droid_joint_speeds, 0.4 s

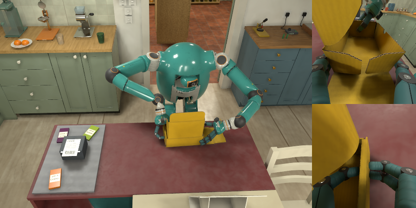R joints 101 75 -90 124 -131 53 -4, 545 -166 27, 60 19 -78, 12 -98 -15, 15, tips 0 -16 128, 12 16 127, -12 16 130. L joints 62 52 -41 91 -56 55 -156, 510 36 34, -3 -93 -37, -100 2 2, 126, tips 0 77 145, 12 -78 145, -12 -80 144. Torso joints 434. Base. Camera 1515 -277 1113, -76 4 -64, 5 100 0

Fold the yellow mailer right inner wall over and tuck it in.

[0.04, -0.12, 0.01, 0.01, -0.04, 0.23, 0.10, 0.87, 0.000, -0.045, 0.024, 0.000, 0.033, 0.009, 0.000, 0.035, 0.017, 0.00, 0.01, 0.00, 0.01, 0.00, -0.01, 0.00, 0.02, 0.000, 0.000, 0.000, 0.000, 0.000, 0.000, 0.000, 0.000, 0.000, 0.000, 0.000, 0.000, 0.000]
